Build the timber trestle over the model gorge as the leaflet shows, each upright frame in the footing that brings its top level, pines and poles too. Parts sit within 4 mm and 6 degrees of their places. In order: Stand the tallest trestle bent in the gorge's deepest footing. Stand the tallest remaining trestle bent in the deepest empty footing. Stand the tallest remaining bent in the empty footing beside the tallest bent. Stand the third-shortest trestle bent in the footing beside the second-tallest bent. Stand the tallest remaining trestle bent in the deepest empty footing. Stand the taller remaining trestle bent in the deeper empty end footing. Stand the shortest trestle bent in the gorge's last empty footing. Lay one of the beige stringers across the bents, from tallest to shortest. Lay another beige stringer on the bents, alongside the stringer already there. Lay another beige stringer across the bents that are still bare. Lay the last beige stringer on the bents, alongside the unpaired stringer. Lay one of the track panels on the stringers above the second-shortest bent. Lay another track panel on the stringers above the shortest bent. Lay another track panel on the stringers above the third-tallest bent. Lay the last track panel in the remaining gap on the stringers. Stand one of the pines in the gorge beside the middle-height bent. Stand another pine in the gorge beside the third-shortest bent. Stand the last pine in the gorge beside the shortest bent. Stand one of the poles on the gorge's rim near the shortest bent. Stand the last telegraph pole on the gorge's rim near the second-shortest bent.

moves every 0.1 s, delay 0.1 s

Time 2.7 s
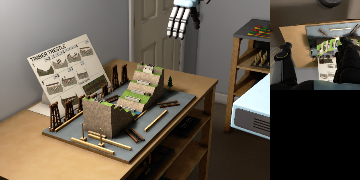C525 R558619664499600501439500421152t500408676i530590678m500590678r470590678e606489578

hold
B505500500
B518500500
B532500500
B539500500
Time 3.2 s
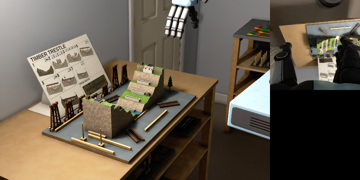C525 R555618667499600501439500421152t500408676i530590678m500590678r470590678e603489580

B536500500
B523500500
hold
hold
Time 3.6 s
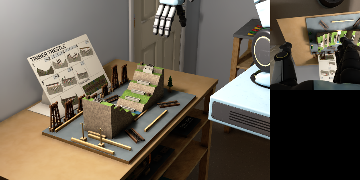C525 R544619675500600500439500421152t500408676i530590678m500590678r470590678e592489588

hold
hold
hold
R501503500e500504500
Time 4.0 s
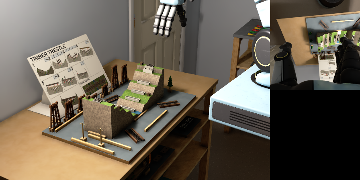C525 R544619675499600501439500421152t500408676i530590678m500590678r470590678e592489588

R501510500e500511500
R500519500e500518500
R500525500e499522501
R500526500e499523502
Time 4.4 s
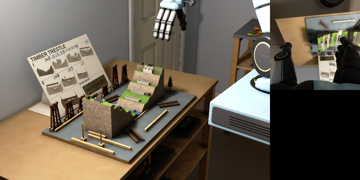C525 R544625675499600501439500421152t500408676i530590678m500590678r470590678e592493589

R500524500e500522501
R500521500e500521500
R500519499e500520499
R500519500e501520499
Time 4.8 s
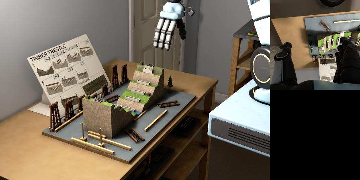C525 R544635675499600501439500421152t500408676i530590678m500590678r470590678e591503589

R500517500e501520498
R500510500e501515497
hold
R500500500
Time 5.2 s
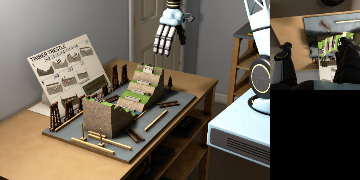C525 R544641675499600501439500421152t500408676i530590678m500590678r470590678e592511588

hold
hold
hold
R499493500500501500500t500503500i500497500m500497500r500497500
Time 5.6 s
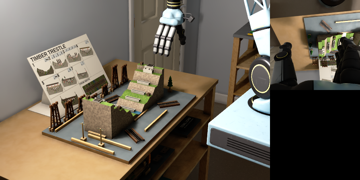C525 R544641675499600501439500421152t500408676i530590678m500590678r470590678e592511588

R497486501500504500500t500506500i500494500m500494500r500494500
R487487504500508500500t500509500i500491500m500491500r500491500
R476494507499512500500t500510500i500490500m500490500r500490500
R468504511499515501500t500510499i500490499m500490499r500490499
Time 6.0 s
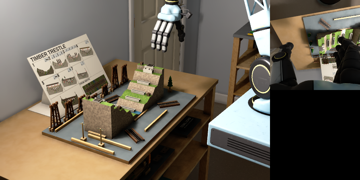C525 R541636676499600501432500427144t500415676i530582679m500582679r470582679e591511587

R466510512499518501500t500508499i500489499m500489499r500489499
R466512511500519501500t500507500i500489500m500489500r500489500
R467512511500519501500t500506500i500489500m500489500r500489500
R469512510500519502500t500507500i500489500m500489500r500489500
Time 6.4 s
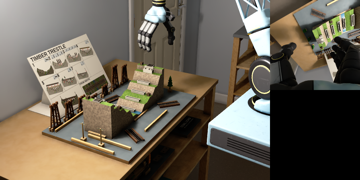C525 R526641681498600499415498448121t500425676i530569678m500569678r470569678e582517594

R470512509500518502500t500508500i500489500m500489500r500489500
R472511509500518501500t500508499i500489500m500489500r500489500
R471511509500519501500t500509499i500489500m500489500r500489500
R471511509501519502500t500509500i500488500m500488500r500488500
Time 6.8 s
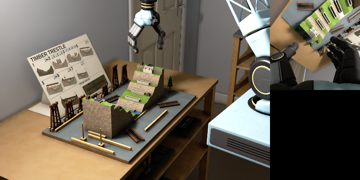C525 R513645685496600499404496474099t500433676i530556678m500556678r470556678e573524599

R472511509501518502500t500510500i500488500m500488500r500488500
R471510509501518502500t500511500i500488500m500488500r500488500
R471511510500519502500t500511500i500488500m500488500r500488500
R470512509500519502500t500510500i500488500m500488500r500488500
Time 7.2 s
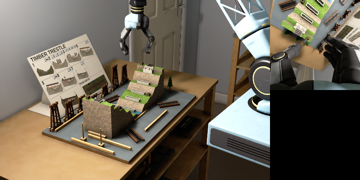C525 R500650689494600501400494502075t500444676i530542678m500542678r470542678e564530602

R470512510501519501500t500510500i500488500m500488500r500488500
R468512510501519501500t500511500i500488500m500488500r500488500
R467514510501518502500t500512500i500488500m500488500r500488500
R469516510501517502500t500512500i500490500m500490500r500490500
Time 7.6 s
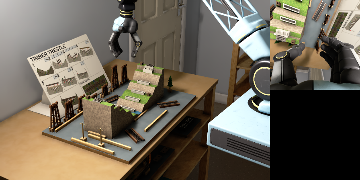C525 R486655694493600502405492531049t500455676i530528678m500528678r470528678e553540605

R473518509501515501500t500512500i500495500m500495500r500495500
R481520506501511501500t500512500i500496500m500496500r500496500
R491519503501507501500t500512500
R498510501i500499500m500499500r500499500
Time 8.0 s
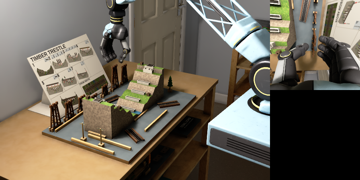C525 R476664697492600504413491549028t500469676i530520678m500520678r470520678e544550607

R500503500t500507498i500495499m500495499r500495499
Rt500501500i500499500m500499500r500499500
Rt500503500
R500500499t500504499i500499499m500499499r500499499
R499502497t500501500i500502500m500502500r500502500
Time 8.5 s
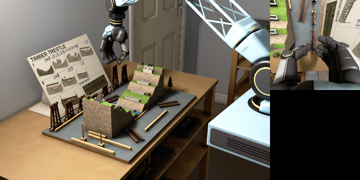C525 R476665697492600505414491550019t500475676i530518678m500518678r470518678e544551607

R498506496t500502500
R498511498t500505499i500498500m500498500r500498500
R499514499t500511496i500494498m500494498r500494498
R500513500t500513495i500493498m500493498r500493498
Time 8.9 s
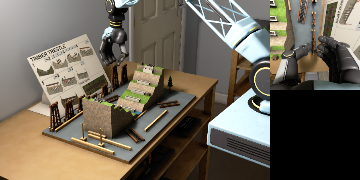C525 R475668696492600505414490550017t500478675i530518678m500518678r470518678e543552607

R501509500t500498502i500503501m500503501r500503501
R501505500t500493503
Rt500490504m500505502
Rt500495502
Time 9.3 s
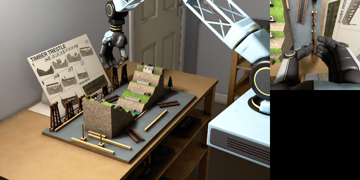C525 R475672696492600505414491550011t500483674i530517678m500517678r470517678e542554608

Rt500498501m500501500
Rt500502500i500498500m500497500r500498500
Rt500506500i500495500m500494500r500495500
hold
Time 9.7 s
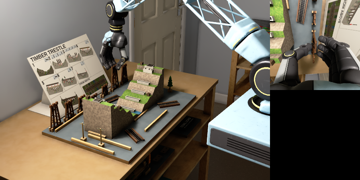C525 R475672696492600505414490550017t500478676i530519678m500519678r470519678e542554608

Rt500505500i500495500m500494500r500495500
Rt500506500i500495500m500494500r500495500
Rt500506500i500495500m500494500r500495500
Rt500500499i500495500m500499499r500495500
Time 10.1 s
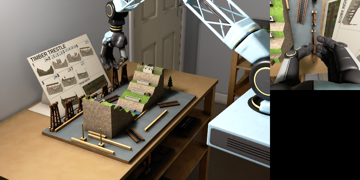C525 R475672696492600505414490550006t500484676i530513678m500513679r470513678e542554608

Rt500502499i500499500m500496499r500499500
R500499500t500504498i500500499m500495498r500500499
R500493500
R500485500500501500500t500505498
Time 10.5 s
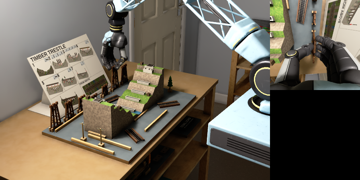C525 R475672696492600505414491550005t500484676i530509678m500512679r470510678e542554608

R500477498500505500500
R501472495500509500500
R503471488500513500500
R505473482501516500500
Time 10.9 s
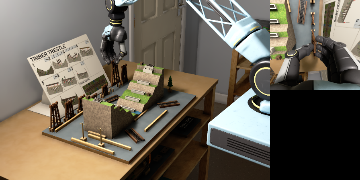C525 R476663695492600505418490556004t500485676i530510677m500513679r470511678e543549605

R507477477501518500500e499476471
R507483474500518500500e498478470
R507489472500518500500
R508492472500518499500
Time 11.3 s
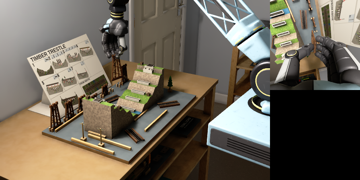C525 R478654686493599508435489575004t500485676i530510677m500513679r470511678e544539593

R508495472500518499500
R507497473500518500500
R507498473500518500500
R507497473500518499500
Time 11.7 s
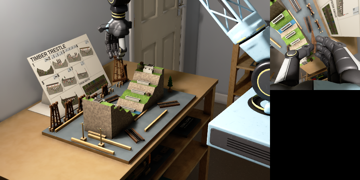C525 R482651674495599510458489590004t500485676i530510677m500513679r470511678e544531582

R507497474500518499500
R507498474500518499500
R507498473500517500500
R507498472500517500500
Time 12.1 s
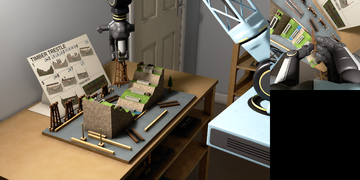C525 R485650662498599511484489598004t500485676i530510677m500513679r470511678e543526571

R507498473500518499500
R507499473500518499500
R507501472500518499500
R508503471500518499500
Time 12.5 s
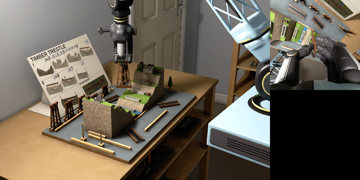C525 R488650650501599511511489599004t500485676i530510677m500513679r470511678e544522561

R507509472500518499500
R506515473500518499500
R505522478500517500500
R504526485500515500500
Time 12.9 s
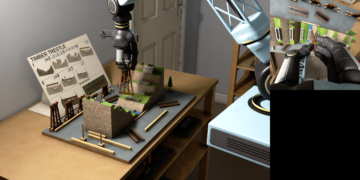C525 R491654638504599511538488592004t500485676i530510677m500513679r470511678e543521552

R503525493500511499500
R500520497500506499500
R500511499500503500500
R501503500
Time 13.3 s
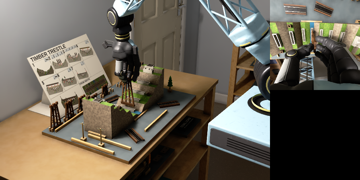C525 R492664634507599510553488584004t500485676i530510677m500513679r470511678e537525550

hold
hold
R499501500502496501500
R499502500504494501500
